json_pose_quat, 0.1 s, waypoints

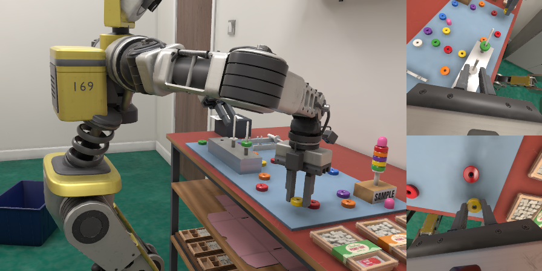R 341 -366 44, 0 0 -100, 36 -93 0, 30. L 389 34 134, 16 -70 -70, -98 -20 -3, 22. Base. Camera -208 -993 386, 43 87 -25, 90 -43 4
{"right": {"position": [0.341, -0.366, 0.044], "rotation": [0.000, -0.983, -0.182, 0.001], "gripper": 0.030}, "left": {"position": [0.389, 0.034, 0.134], "rotation": [0.236, 0.710, -0.588, 0.308], "gripper": 0.022}, "base": [0.000, 0.000, 0.000]}

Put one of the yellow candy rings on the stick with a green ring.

{"right": {"position": [0.346, -0.334, 0.064], "rotation": [-0.003, -0.983, -0.182, 0.003], "gripper": 0.024}, "left": {"position": [0.395, 0.051, 0.160], "rotation": [0.172, 0.723, -0.608, 0.278]}}
